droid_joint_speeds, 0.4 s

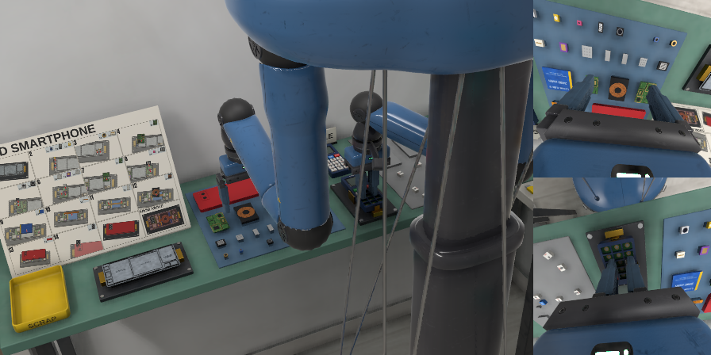R joints -35 -8 113 0 -104 35, 325 -41 47, 0 1 -100, 0 100 1, 19. L joints 5 -8 119 0 -111 -5, 372 239 83, 0 0 -100, 0 100 0, 94. Torso joints 732. Base. Camera -842 538 1006, 79 -23 -57, -34 -94 -9

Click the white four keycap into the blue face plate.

[0.07, -0.01, 0.12, 0.00, -0.11, -0.07, 0.79, 0.00, -0.01, 0.01, 0.00, 0.00, 0.00, 0.00, 0.000, 0.000, 0.000, 0.000]
